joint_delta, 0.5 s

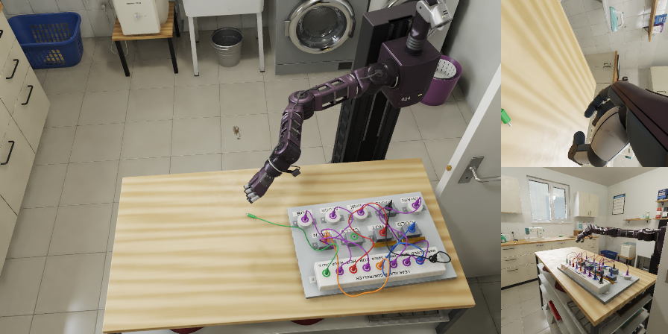R joints 65 89 -53 63 42 -70 5, 334 -750 159, -40 -47 -79, 76 -65 0, 13, tips 14 21 91, 14 57 91, 5 36 62, -9 34 55, -18 33 50. Torso joints 632. Base. Camera 1162 -1000 1427, -58 18 -79, 33 94 -3

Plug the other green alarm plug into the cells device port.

R399502427505511589649501t500499500i500501500m500500500r500500499l501500500 B500500500
